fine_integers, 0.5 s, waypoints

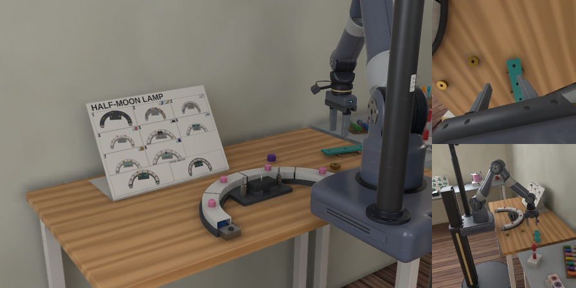R 457 -232 98, 0 1 -100, 98 -21 -1, 57. Base. Camera -697 984 612, 80 -51 -32, -55 -84 -1
45717,-23218,9756,-24410,-19641,-25,5718,0,0,0

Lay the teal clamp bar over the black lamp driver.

46994,-28665,5242,-24836,-19107,85,5718,22,-18,1
